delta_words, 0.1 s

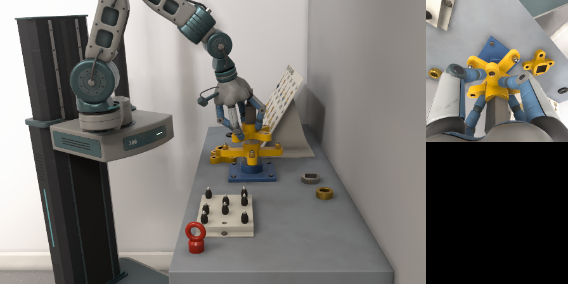R 72 331 1230, 25 95 19, 19 -24 95, 68, tips 0 -41 155, 16 0 155, 0 46 157, -45 0 156. Base. Camera 482, -1 29 96, 100 4 0

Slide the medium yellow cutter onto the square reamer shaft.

R right 2 away 1 tipaway 0 close 14t500509497i489501493m500484494r516501494 B500500500
